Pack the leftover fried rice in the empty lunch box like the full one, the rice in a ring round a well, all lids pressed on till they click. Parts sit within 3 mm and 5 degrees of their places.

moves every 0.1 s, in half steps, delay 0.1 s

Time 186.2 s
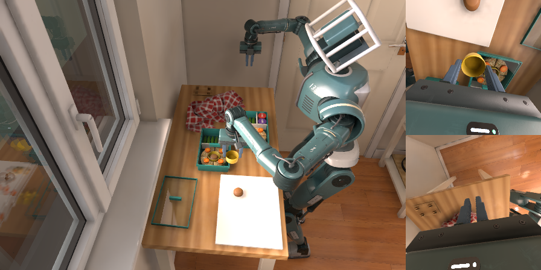C544 R556736632500600500599500489013e624695659 L525749483499600500400499509053e558701417

L565500609
L565502609500500500500
L565502609
L565502605
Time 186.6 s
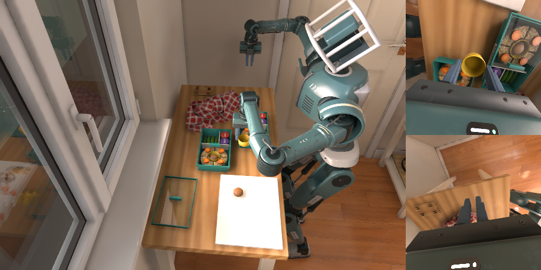C544 R556736632500600500599500489013e624695659 L538749505499600499400499509053e549701430

L560506596
L548514581
L530526551502500500500
L513532521
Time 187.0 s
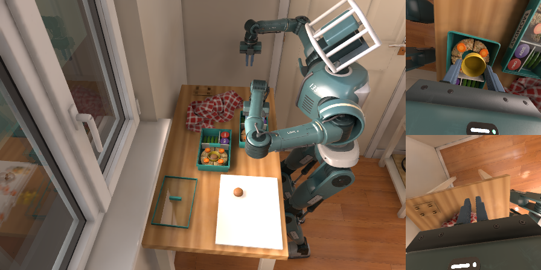C544 R556736632500600500599500489013e624695659 L550752525500600499400500509053e540703453

L502522504
hold
hold
hold
hold
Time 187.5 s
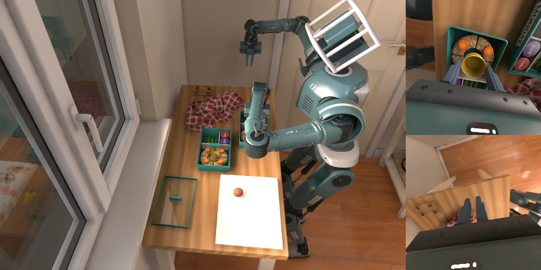C544 R556736632500600500599500489013e624695659 L551755526500600500400500509053e540705453

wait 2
L500514500502500500500
L500530500502500498500
L500540500
L500544502
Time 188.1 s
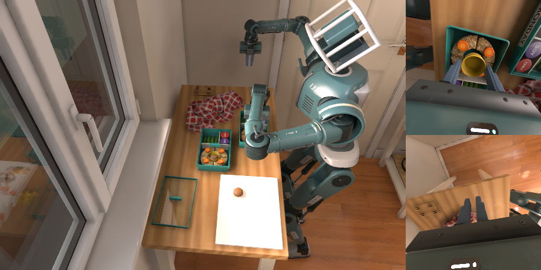C544 R556736632500600500599500489013e624695659 L551758526500600501400500509053e541707452

L500534502
L500522500
L500510500
hold
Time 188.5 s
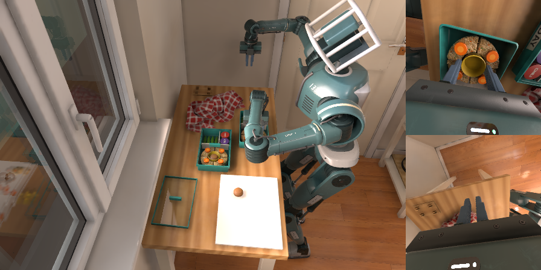C544 R556736632500600500599500489013e624695659 L550766526500600500400500509054e541711452

hold
L502502500500500500505
hold
hold
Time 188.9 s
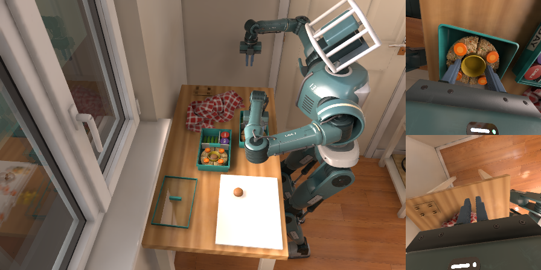C544 R556736632500600500599500489013e624695659 L550766526500600500400500509058e541711452

hold
L502488500
L500468500
L495452491
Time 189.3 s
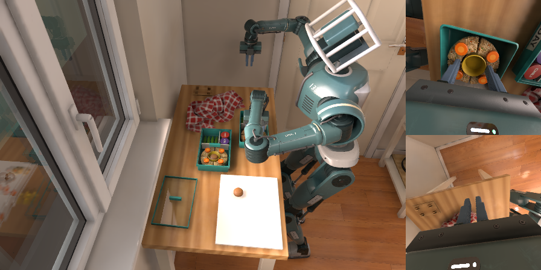C544 R556736632500600500599500489013e624695659 L551763526501600501400500509058e541709452

L491446473e504466469
L483458444500500500497e515472438
L473480409e531484404
L467498389500500498500e547494386
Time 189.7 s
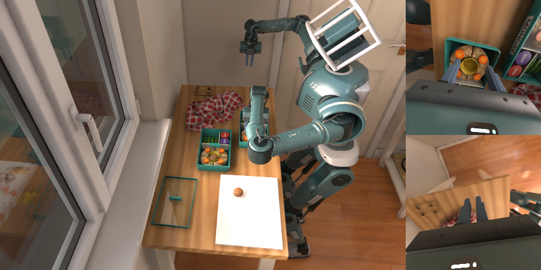C544 R556736632500600500599500489013e624693659 L548754517500600501400500509055e542704445

L464498385500500498497
L464498385
L466500385
L464502385
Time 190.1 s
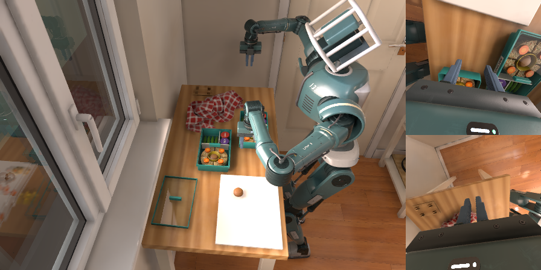C544 R556736632500600500599500489013e624694659 L540754491501600501400501509052e555703421

L464502383
L464500385
L464500385
L465502389
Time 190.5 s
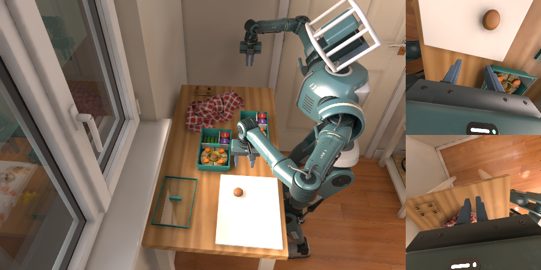C544 R556736632500600500599500489013e624694659 L532754462500600501400500509052e576702402

L468506399500500500500
L477514424
L487524461
L494524487
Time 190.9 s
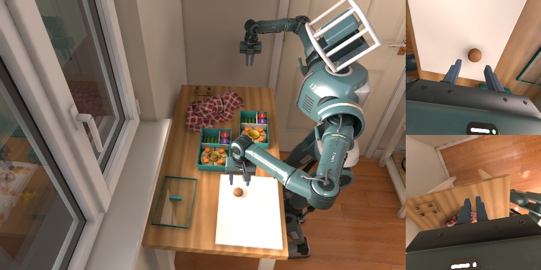C544 R556736632500600500599500489013e624694659 L527757445500600501400500509052e584702398

hold
hold
hold
hold
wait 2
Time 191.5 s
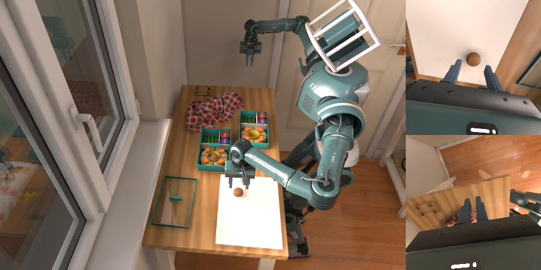C544 R556736632500600500599500489013e624694659 L527759444500600501400500509052e584703398

hold
L500520502500498500497
L500538502500498500496e496504502
L500540502e496504502
L500530502500500500497e498500500
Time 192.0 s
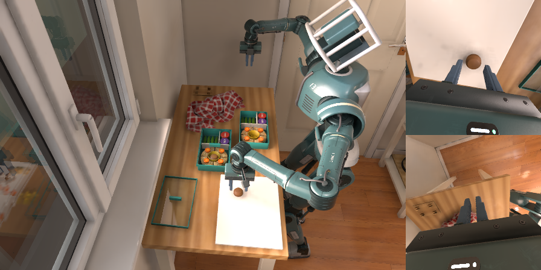C544 R556736632500600500599500489013e624694659 L526765445500600501400500508048e583703398

L500518500e500504500
L500506500500500500497e500502500
hold
L500498500500500500497
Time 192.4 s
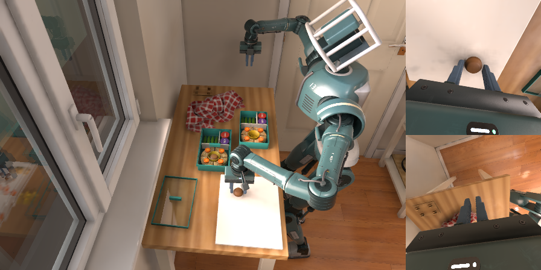C544 R556736632500600500599500489013e624694659 L527767445500600500400500508042e583704398

hold
L500500500500500500497
hold
hold
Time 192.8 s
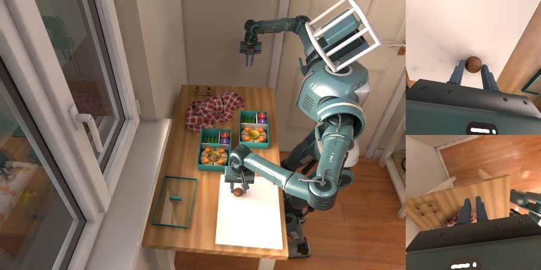C544 R556736632500600500599500489013e624694659 L527767445500600500400500508037e583704398

L500500500500500500497
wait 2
L500496500
L500476500
L500452502
L503436512
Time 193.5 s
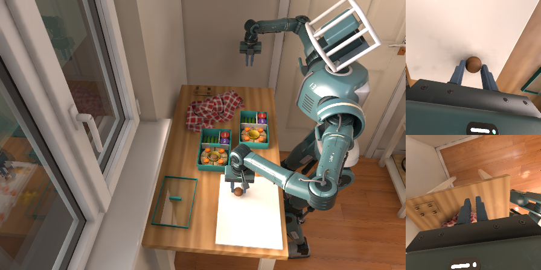C544 R556736632500600500599500489013e624694659 L527764445500600501400500508036e583703398

L509432527
L520454562498500500500
L530482597
L536494619
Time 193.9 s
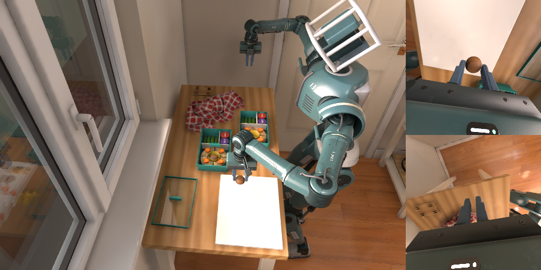C544 R556736632500600500599500489013e624694659 L530752455500600500400500508036e577701401

L537498620e426500551
L539500622e421496562
L539500622500500502500
L537500622
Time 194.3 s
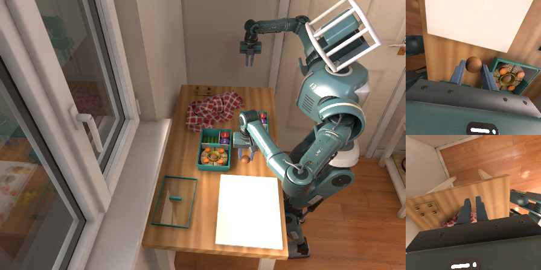C544 R556736632500600500599500489013e624694659 L537752479501600500400501508036e564701411

L537500620
L537502620502500500500
L536502619
L533508607
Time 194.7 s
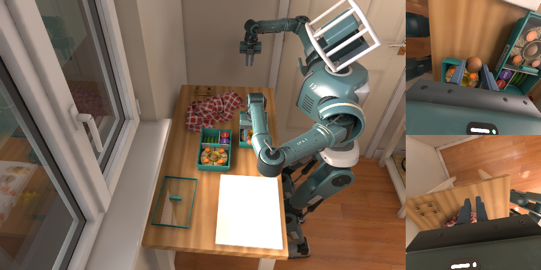C544 R556736632500600500599500489013e624694659 L546752510500600500400500508036e544702440

L527518589
L517528554
L506532519
L500522504
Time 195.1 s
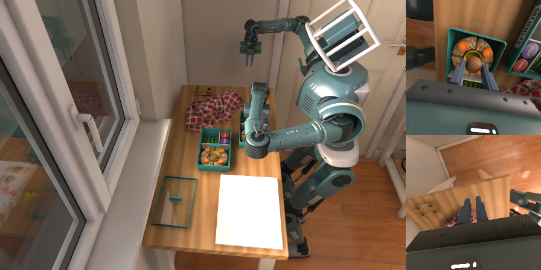C544 R556736632500600500599500489013e624694659 L551756526500600500400500508036e540706453

hold
hold
hold
L500500498
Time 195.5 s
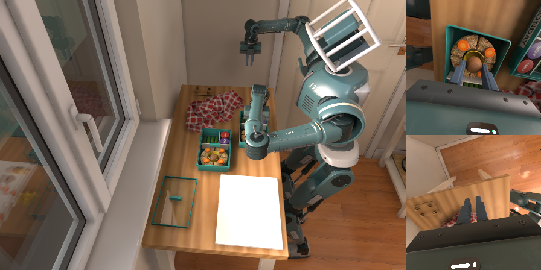C544 R556736632500600500599500489013e624694659 L551758526500600500400500508036e540706453

hold
hold
L498500498
hold
L500500500
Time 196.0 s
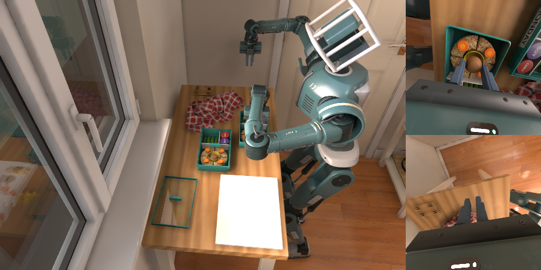C544 R556736632500600500599500489013e624694659 L550758526500600500400500508036e541706452

hold
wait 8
L500514502
L502528504502500500500
L502528504
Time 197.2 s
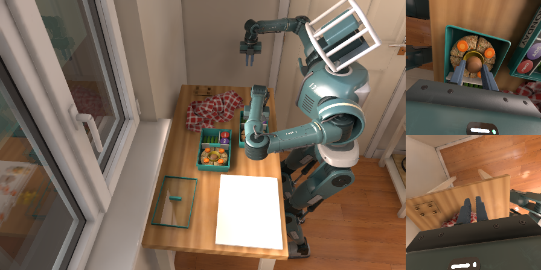C544 R556736632500600500599500489013e624694659 L551760526500600500400500508036e541707453

L500520502
L500510500
hold
hold
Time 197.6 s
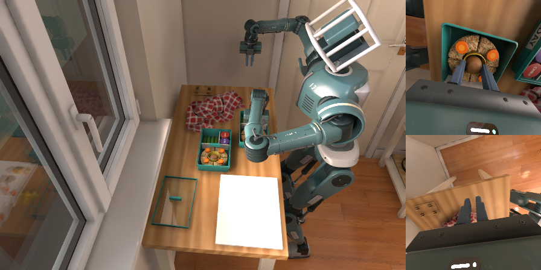C544 R556736632500600500599500489013e624694659 L551764526500600501400500508036e541710453

hold
L500500500500500500506
hold
hold
hold
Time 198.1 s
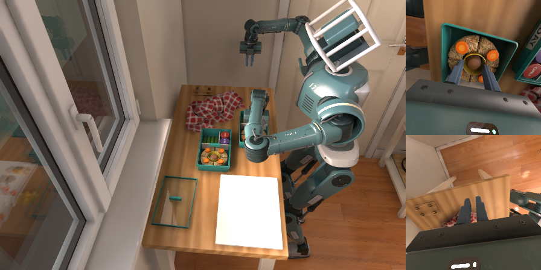C544 R556736632500600500599500489013e624694659 L551764526500600501400500508042e541710453

L500486500
L498464498
L484454486502492502497
L463460462504480503500e510472452
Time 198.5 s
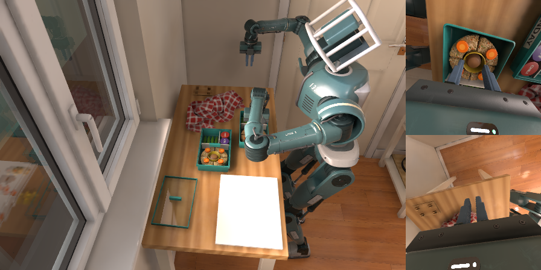C544 R556736632500600500599500489013e624694659 L551760526500600501400500508042e541708452

L439474441507470505497
L418488423511462507500
L409496412513456508497
L407500410513454508500
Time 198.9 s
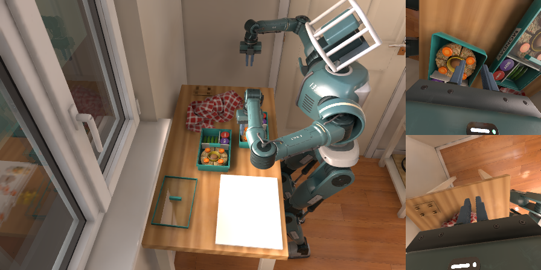C544 R556736632500600500599500489013e624694659 L538754514495600506401496486036e545704437

L407500410511454509497
L407498410511456509500
L407498412511456511497
L405500411511454511500
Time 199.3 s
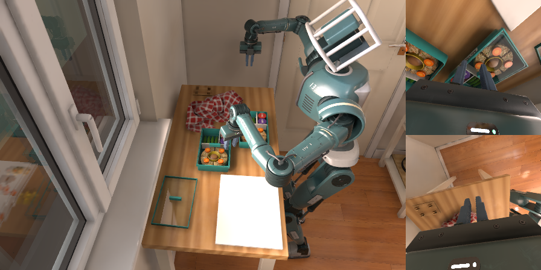C544 R556736632500600500599500489013e624694659 L515754491484598513415493449027e558705417

L404500409513454508497
L404498409513454508500e521494477
L404498409511454511500
L405496411511454511500
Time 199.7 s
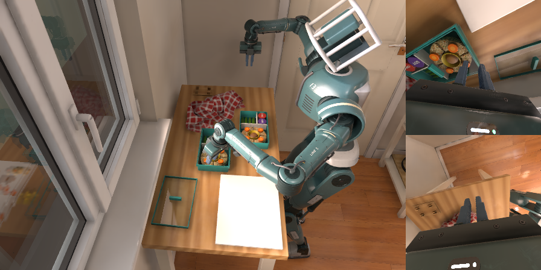C544 R556736632500600500599500489013e624695659 L494754470473595514438494421024e563705412

L404498409511454511500
L406498408511456511500
L409502414511458509500
L418508423511460509500
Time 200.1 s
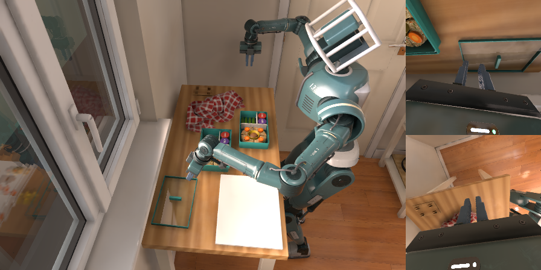C544 R556736632500600500599500489013e624695659 L473753449461592511469498405024e561706414

L437518441509470507500
L466530470502484504500
L487528493500494502500
L496514502
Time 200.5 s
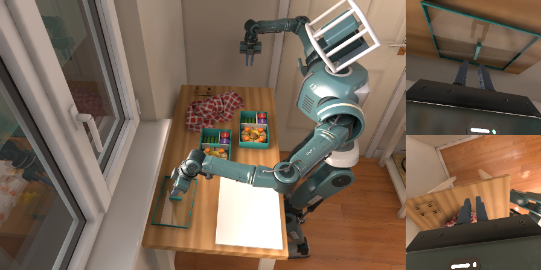C544 R556736632500600500599500489013e624695659 L463757437457590507487502401024e559708417

hold
hold
hold
hold
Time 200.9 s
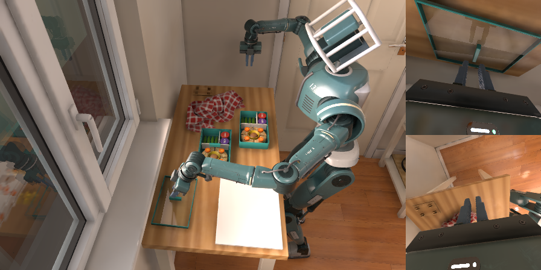C544 R556736632500600500599500489013e624695659 L462759438456590507488502401024e558709417

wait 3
L502522498498500500494
L503542494
L502546496498500500500
L500534498
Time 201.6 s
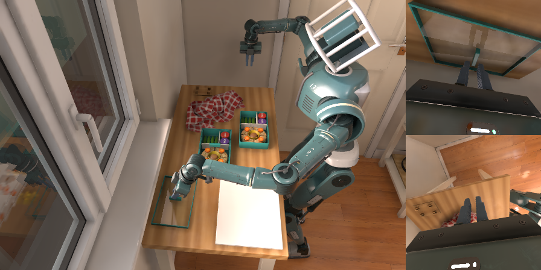C544 R556736632500600500599500489013e624695659 L463765437456590506488501401018e559711417

L500520500
hold
L500500500
L500498500500500500482
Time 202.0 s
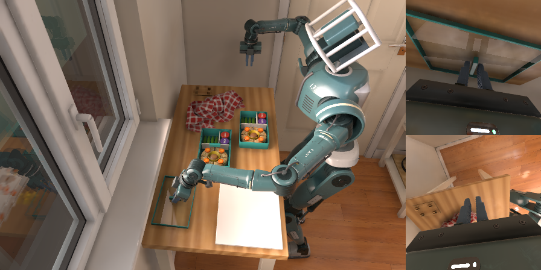C544 R556736632500600500599500489013e624695659 L463769437456590506488500401018e559712418

hold
hold
hold
L500496500
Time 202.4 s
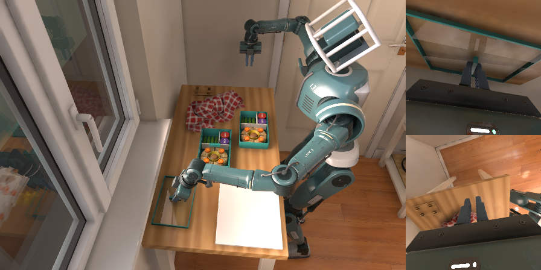C544 R556736632500600500599500489013e624695659 L463768437456590506488500401009e559712418

L500476500
L500450500
L504430503
L511420511
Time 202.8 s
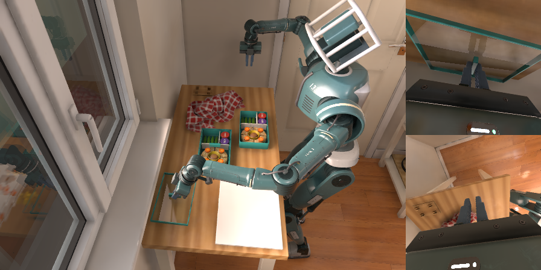C544 R556736632500600500599500489013e624695659 L463759437456590506488500401009e559709417

L530440531
L548470551
L560490563
L565498571500498500500e516494484
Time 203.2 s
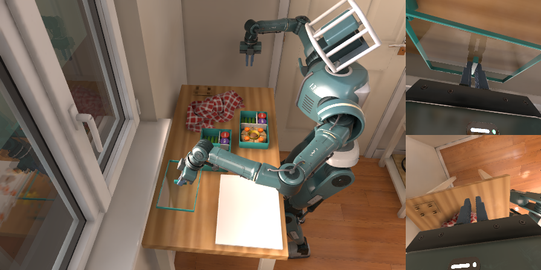C544 R556736632500600500599500489013e624695659 L472750448456589506488500401009e563706412

L567502573e509492491
L567500575
L569500572500500498500
L569500572
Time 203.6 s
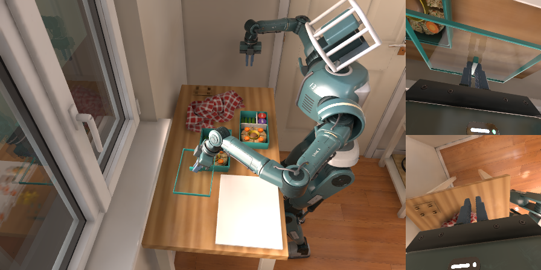C544 R556736632500600500599500489013e624694659 L485750462456590505489500401009e565705411

L567500575500500500500
L567500573
L567500573500498500500
L567500575
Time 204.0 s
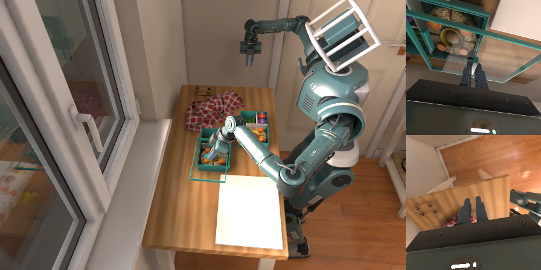C544 R556736632500600500599500489013e624694659 L502750481456590505489500401009e561706414

L565500573e470498532
L565500573
L567500573
L567500575
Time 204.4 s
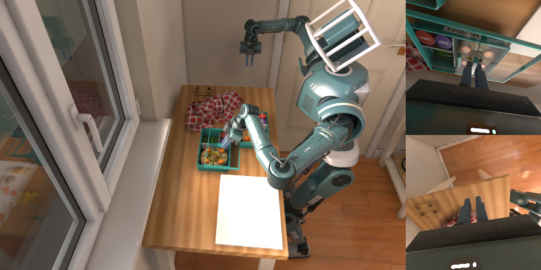C544 R556736632500600500599500489013e624694659 L515750495456590505490500401009e556706419

L565500573500498500500
L567500573
L567500573
L567500575e464500589
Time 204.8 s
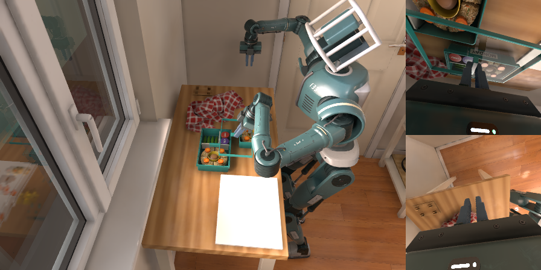C544 R556736632500600500599500489013e624694659 L531750514456590504491500400009e545708439

L567500575500500500500e465468597
L567500575e470440600
L565502571e482436605
L558504564500498500500e492466598
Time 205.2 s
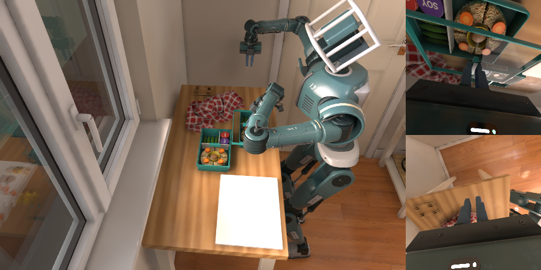C544 R556736632500600500599500489013e624694659 L546750530456590504491500400009e539698461

L539518542e496500565
L517526520e499514528
L505518505
hold
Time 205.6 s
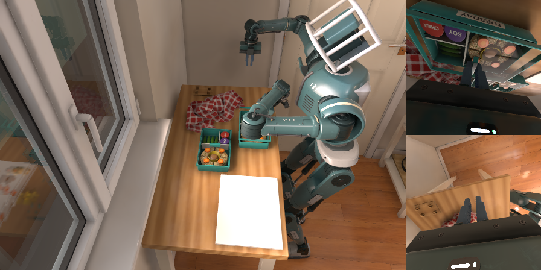C544 R556736632500600500599500489013e624694659 L551755536456590503492500400009e539699471

hold
hold
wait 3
L497504506500502496500
L493510513499502492500
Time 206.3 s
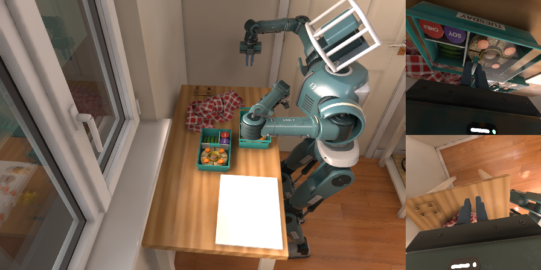C544 R556736632500600500599500489013e624694659 L551755536456590504492500400009e539699471

L495512509499500492500
L500512502
L503508496498500500500
L505502493
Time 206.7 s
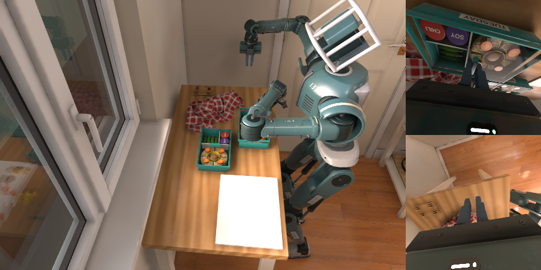C544 R556736632500600500599500489013e624694659 L551758538460592503491500400009e539701471

L505504495502500502500
L504508498505500505500
L502508498
L500506500502500502500
